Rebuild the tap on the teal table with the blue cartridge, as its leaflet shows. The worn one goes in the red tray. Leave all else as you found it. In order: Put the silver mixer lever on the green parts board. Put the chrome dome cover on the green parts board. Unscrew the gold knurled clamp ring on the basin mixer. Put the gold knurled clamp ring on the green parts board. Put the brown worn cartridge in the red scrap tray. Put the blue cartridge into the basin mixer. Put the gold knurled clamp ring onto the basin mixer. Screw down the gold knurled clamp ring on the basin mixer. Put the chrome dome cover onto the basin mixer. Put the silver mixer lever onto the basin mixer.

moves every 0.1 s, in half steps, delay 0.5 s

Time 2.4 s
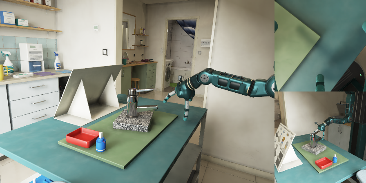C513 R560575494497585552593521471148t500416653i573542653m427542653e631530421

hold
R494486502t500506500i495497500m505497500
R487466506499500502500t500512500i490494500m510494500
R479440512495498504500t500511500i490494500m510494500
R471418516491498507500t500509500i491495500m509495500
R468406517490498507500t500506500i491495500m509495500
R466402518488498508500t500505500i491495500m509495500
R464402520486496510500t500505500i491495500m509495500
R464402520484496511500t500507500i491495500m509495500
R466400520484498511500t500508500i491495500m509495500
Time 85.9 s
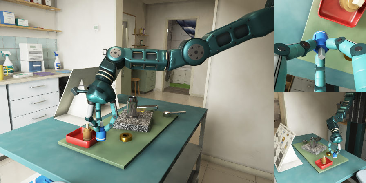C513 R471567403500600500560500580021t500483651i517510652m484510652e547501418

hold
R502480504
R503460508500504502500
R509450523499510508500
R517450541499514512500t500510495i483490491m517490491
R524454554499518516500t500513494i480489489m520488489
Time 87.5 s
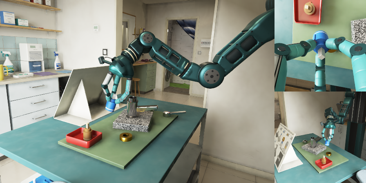C513 R480547427469595502578524558020t500483651i517510652m484509653e571526428

R521488570492524471500t500513494i480489489m520489488
R523492574492524473500t500511495i482490490m518490490
R529500582492524475500
R529510578493520480500t500509496i485491492m515491492
R520520555497514488500
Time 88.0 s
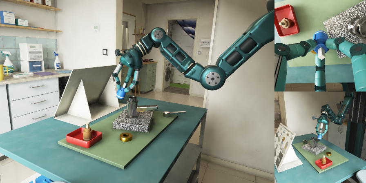C513 R488541448476597505592521532021t500483651i517510652m484509653e570524436

R510526529500508496500
R503518510
hold
R500498498500500500500
hold
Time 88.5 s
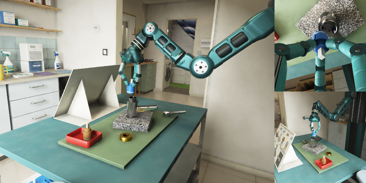C513 R495541467497600500599503513021t500483651i517510652m484509653e565517445

R500500500
R498506500500502498500
R496510498498502494500
R494510498498502494500
R496510498
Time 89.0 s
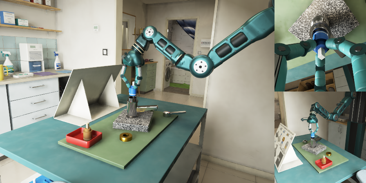C513 R496544471499600500600501509021t500483652i517510652m484509653e566517446

R500510500
R502510500
R502510500
R500512500
R498512500
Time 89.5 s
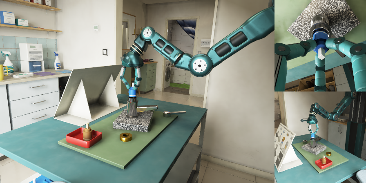C513 R495546470503600499600497508021t500483652i517510652m484509653e565516446

R500510500
R500510500
R500510500
R500510500
R500510500
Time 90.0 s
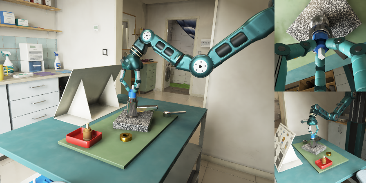C513 R495549470503600499600497508021t500483652i517510652m484509653e566517446

R500510500
R500510500
R500510500
R500510500
R500510500t500508496i486492493m514492492
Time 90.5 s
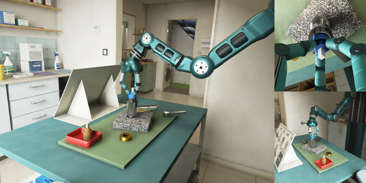C513 R495552470503600499600497508021t500483652i517510652m484509653e567518445

R500506500t500503498i492495496m508495495
Rt500495500i500500499m499501499
Rt500492501i504503500m495503500
Rt500492501i505503500m494503500
Ri506503501m494503501
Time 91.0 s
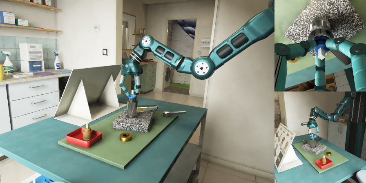C513 R495555470503600499600497508021t500483652i517510652m484509653e567519445

Rm498501500
hold
Ri500500501
Ri499499500
hold
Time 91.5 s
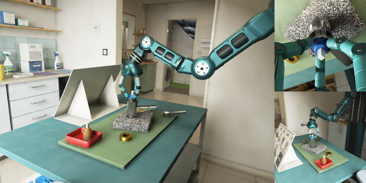C513 R495556470503600499600497508030t500476652i520511652m480512652e568519445

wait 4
R500498498
hold
hold
R500478500t500498500i502501500m498501500
R500454496500496504500t500493500i507504500m493504500
R503440480501490510500t500487500i511507500m489507500
R507446460503484516500i510506500m490506500
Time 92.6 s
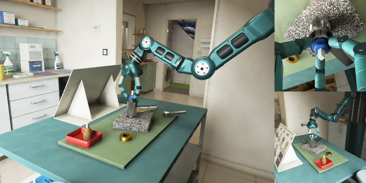C513 R495555470503600499600497508034t500474652i522513653m478513652e568519445

R510470441507480522500
R511496431506478524500
R509516428506476524500
R507526432508474525500
R506538434509474523500
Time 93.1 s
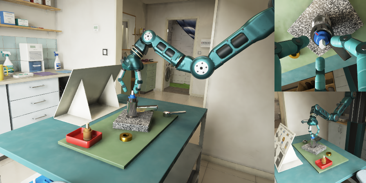C513 R495547468499600500599501511048t500467652i528516653m472516652e567519445

R507546430507470518500
R505556426507468511500
R503564424508466505500
R499574428508468501500
R494576437508474501500
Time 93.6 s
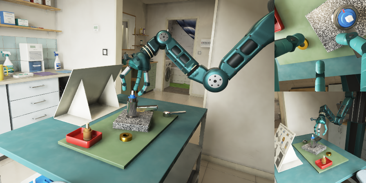C513 R497547449474596504591523535062t500461652i534520653m466520652e582533433

R493564457506482500500
R493546478502490500500
R497524492500494502500
R498508500500498502500
R500500502
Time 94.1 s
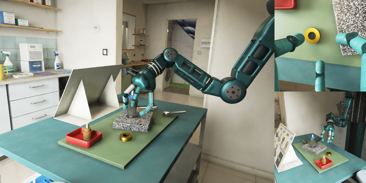C513 R498564430466594503575525562062t500461652i534520653m466520652e591538425

hold
hold
hold
R494508502498500494500
R488516501499500486500
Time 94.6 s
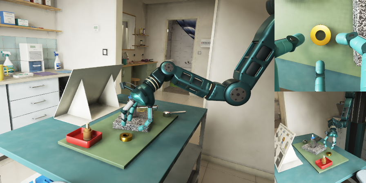C513 R496573425465594502570524567062t500461652i534520653m466520652e592538424

R482520501499500478500
R478522501500500472500
R478524501498500468500
R482526503498500470500
R490528501498500476500
R496530500499500484500t500502500i497498500m502499500
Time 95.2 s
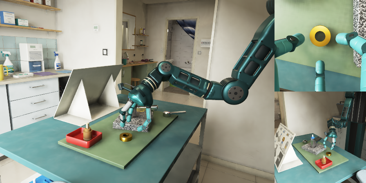C513 R495575425472596502572519567062t500461652i534520653m466520652e586536425

R500528500501500492500t500504500i495497500m504498500
R500524500t500504500
R500516500t500504500i495497500m504498500
Rt500504500i495497500m504498500
Rt500504500i495497500m504498500
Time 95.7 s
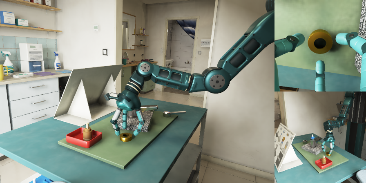C513 R491582426496600501574502567062t500461652i534520653m466520652e572527427

Rt500504500i499500499m504498500
Rt500501500i498499499m501499500
Rt500505499i491495497m507496498
R500498500t500510496i484491494m513492495
R500480500t500514495i482489492m517490493
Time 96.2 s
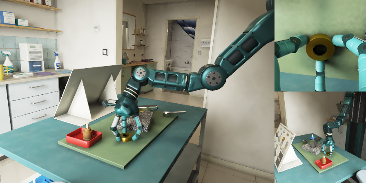C513 R491587426500600501574500567050t500466652i528516653m471517652e569525427

R500458502500498502500i483490493
R501434508501494510500
R505418514503490520500
R507420520502488526500
R508430527504488528500
R508434537508488531500
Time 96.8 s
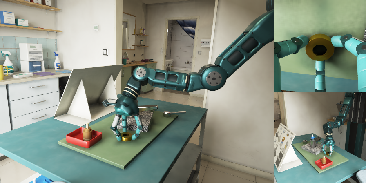C513 R491584426500600501574500567045t500468652i526515652m473516652e570526427

R507436547508488527500
R506438559509486515500
R505440569510484501500
R503448572507484484500
R503458570502486472500
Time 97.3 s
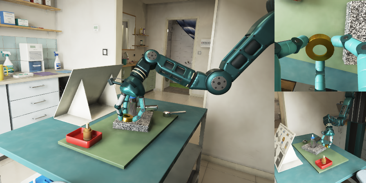C513 R492564431478597503566513574045t500468652i526515652m473515652e579531429

R503466570498488468500
R503474570496490468500
R505480575496490472500
R507486575495490478500
R506500559497492488500
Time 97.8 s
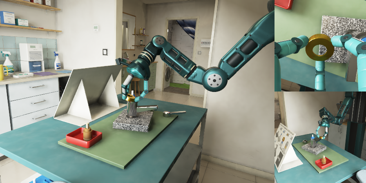C513 R493549448474596506554509584045t500468652i526515652m473515652e571523440

R504510534498496496500
R503510514
hold
hold
hold
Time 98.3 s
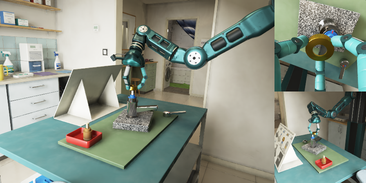C513 R495543466498600501547500588045t500468652i526515652m473515652e560507451

R500500500
R500504502
R500508502500500498500
R500510500
R498510498
